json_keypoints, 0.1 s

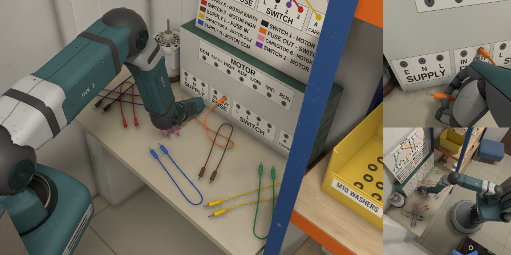R 724 -106 827, 62 41 -67, 55 -84 0, 1, tips 18 34 106, 19 56 108, 7 45 63. Base. Camera -258 -393 1717, 69 19 -70, 27 -96 1
{"arm": {"points": [648.9, -155.0, 907.4, 717.8, -97.3, 827.2, 729.5, -115.2, 827.2], "thumb": [18.2, 34.1, 106.4], "index": [18.9, 56.4, 107.9], "middle": [6.7, 44.5, 63.1]}, "base": [0.0, 0.0, 0.000]}

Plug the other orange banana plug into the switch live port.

{"arm": {"points": [618.2, -147.1, 911.9, 686.3, -89.5, 831.0, 697.4, -106.2, 831.0], "thumb": [18.2, 37.1, 105.4], "index": [18.9, 53.4, 105.9], "middle": [6.8, 45.3, 63.3]}, "base": [-0.1, 0.0, 0.000]}
